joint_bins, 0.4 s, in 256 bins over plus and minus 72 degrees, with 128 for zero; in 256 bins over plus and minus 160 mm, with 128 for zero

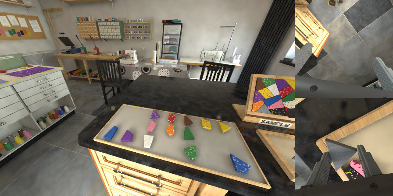R joints 95 133 -90 109 -92 95 -60, 115 -590 70, 0 -1 -100, 59 -81 1, 49. L joints 15 140 33 100 -24 115 -145, 218 263 433, 0 0 -100, 0 100 0, 110. Torso joints 453. Base. Head -23 31. Camera 123 -35 415, 79 -34 -51, -39 -92 0

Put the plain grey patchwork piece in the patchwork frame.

127 133 124 122 127 122 96 103 128 128 128 128 128 128 128 255 127 128 128 128 128 128
